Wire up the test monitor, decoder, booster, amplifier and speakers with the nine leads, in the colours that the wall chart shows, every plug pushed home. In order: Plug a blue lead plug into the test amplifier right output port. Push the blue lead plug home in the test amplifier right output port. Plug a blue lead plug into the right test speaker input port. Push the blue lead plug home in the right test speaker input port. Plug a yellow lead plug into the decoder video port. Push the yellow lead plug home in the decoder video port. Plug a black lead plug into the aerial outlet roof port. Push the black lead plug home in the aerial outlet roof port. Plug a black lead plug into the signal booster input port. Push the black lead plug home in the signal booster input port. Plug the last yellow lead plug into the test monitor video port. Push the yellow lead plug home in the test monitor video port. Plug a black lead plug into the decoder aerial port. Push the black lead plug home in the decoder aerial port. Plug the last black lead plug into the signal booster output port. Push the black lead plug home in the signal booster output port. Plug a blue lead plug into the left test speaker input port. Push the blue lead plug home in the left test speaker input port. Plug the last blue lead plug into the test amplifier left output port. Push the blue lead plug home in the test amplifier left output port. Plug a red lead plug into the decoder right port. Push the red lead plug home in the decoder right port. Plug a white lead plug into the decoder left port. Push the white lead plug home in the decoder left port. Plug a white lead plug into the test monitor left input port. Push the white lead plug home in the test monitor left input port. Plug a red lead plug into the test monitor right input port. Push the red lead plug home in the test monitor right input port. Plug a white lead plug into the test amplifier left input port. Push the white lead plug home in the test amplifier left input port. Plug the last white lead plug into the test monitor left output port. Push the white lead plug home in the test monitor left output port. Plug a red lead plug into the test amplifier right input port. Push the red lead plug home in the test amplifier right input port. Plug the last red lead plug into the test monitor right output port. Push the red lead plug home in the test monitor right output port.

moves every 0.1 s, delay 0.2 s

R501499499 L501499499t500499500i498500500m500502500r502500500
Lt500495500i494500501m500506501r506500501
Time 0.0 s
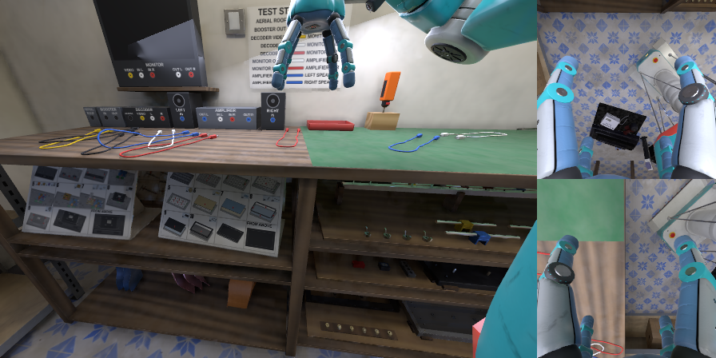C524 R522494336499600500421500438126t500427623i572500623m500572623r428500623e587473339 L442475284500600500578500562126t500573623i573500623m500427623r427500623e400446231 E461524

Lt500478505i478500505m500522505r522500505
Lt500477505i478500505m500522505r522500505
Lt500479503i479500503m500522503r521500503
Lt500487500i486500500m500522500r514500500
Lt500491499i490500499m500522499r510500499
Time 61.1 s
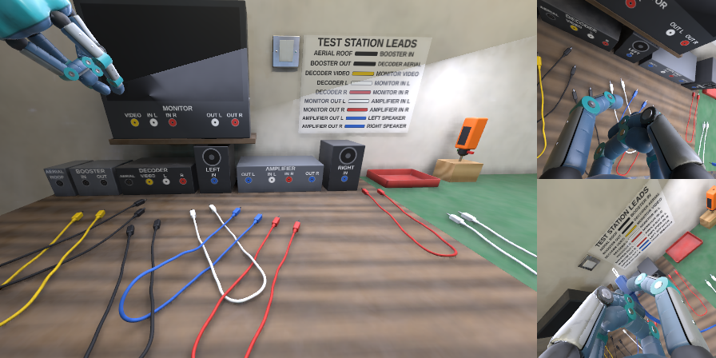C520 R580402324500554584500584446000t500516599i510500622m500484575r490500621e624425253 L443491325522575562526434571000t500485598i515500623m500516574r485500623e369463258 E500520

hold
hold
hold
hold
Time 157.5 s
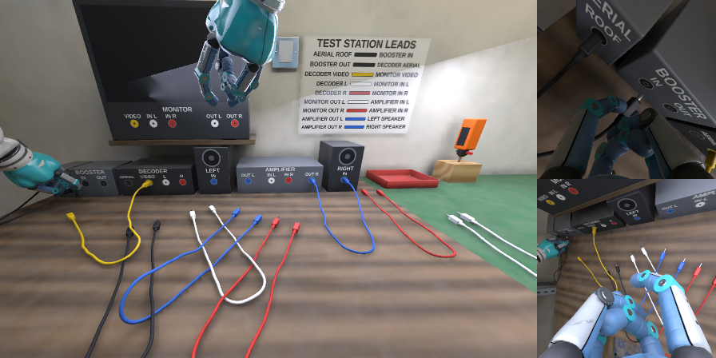C520 R487494326455575548551566445000t500517597i515500623m500484571r485500623e583452292 L367549363496579562496438578000t500483597i509500621m500516571r489500622e370484261 E500520

L501499505500491500500
L501499505501492500500
L500499504
L500498504500498500500
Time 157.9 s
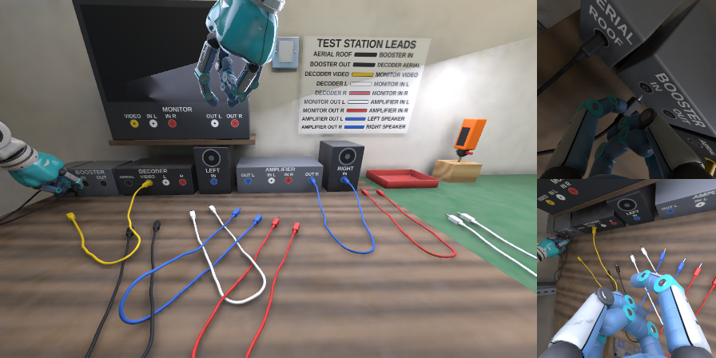C520 R487494326455575548551566445000t500516597i515500623m500484572r485500623e583452292 L368549365490579561488438578000t500484597i509500621m500516571r489500622e371484264 E500520

L500497505
L501496504
L500496504
Rm500499507 L500496504
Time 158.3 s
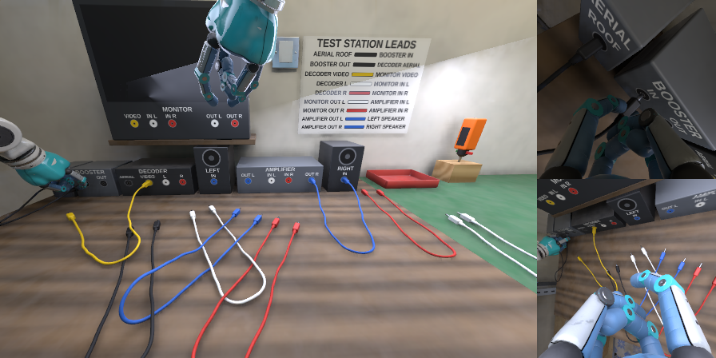C520 R487494326455575548551566445000t500517597i515500623m500484572r485500623e583452292 L367549367488579561486438577000t500483597i509500621m500516571r489500622e373484265 E500520

L500497505
L501498505
L501498505
hold
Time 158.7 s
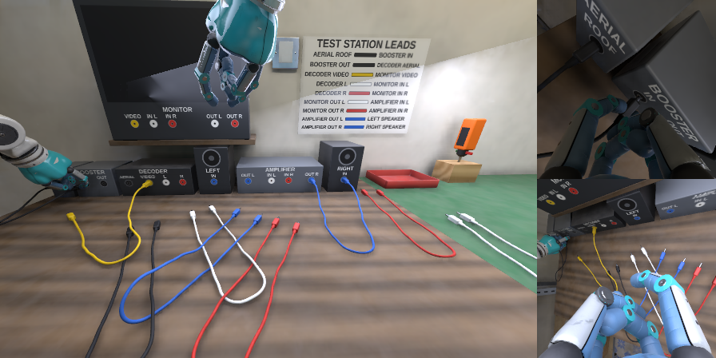C519 R487494326455575548551566445000t500517597i515500623m500484571r485500623e583452293 L367549368488579560486438577000t500484597i509500621m500516571r489500622e374485267 E500520

L500497501
L500497499
hold
hold
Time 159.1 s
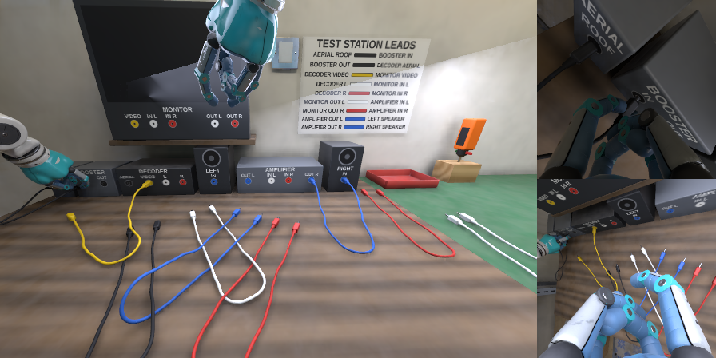C519 R487494326455575548551566445000t500516597i515500623m500484572r485500623e583452293 L368548368488579561486438577000t500483597i509500621m500516571r489500622e373485266 E500520

hold
Li509500499r492500499
Lr491500499
Li509500499r491500499
Li506500501r495500501
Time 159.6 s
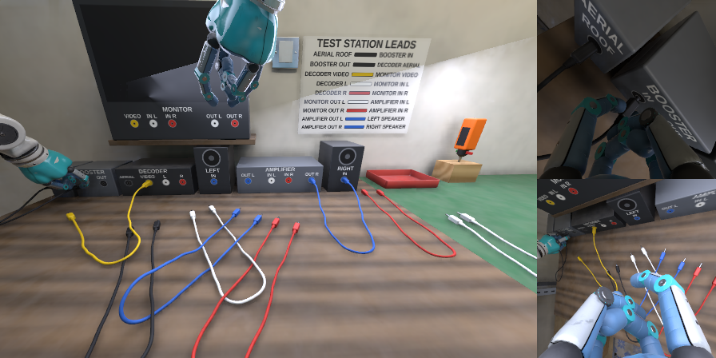C520 R487494326455575548551566445000t500517597i515500623m500484571r485500623e583452292 L368548368488578561486438577000t500484597i514500620m500516571r485500621e373485266 E500520

Li500500502r501500501
Li498500503r504500502
Li497500502
hold
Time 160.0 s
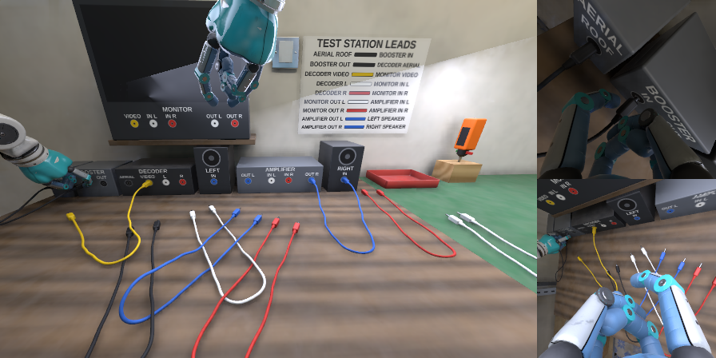C520 R487494326455575548551566445000t500517597i515500623m500484572r485500623e583452292 L368548368489578561486438577000t500484597i518500622m500516571r482500622e373485266 E500520

Li498500500
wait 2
L499500493501505500500
L498501487502509500500
L498501487502509500500
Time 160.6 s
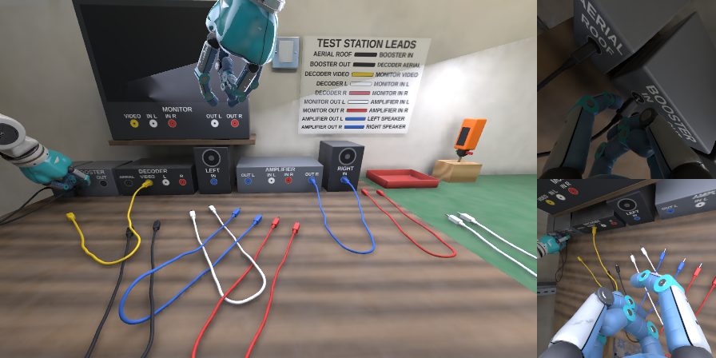C520 R487494326455575548551566445000t500517597i515500623m500484571r485500623e583452292 L368548368489578561486438577000t500483597i515500623m500516571r485500623e373485265 E500520

L500502491502508500500
L500501496
L500500498
hold
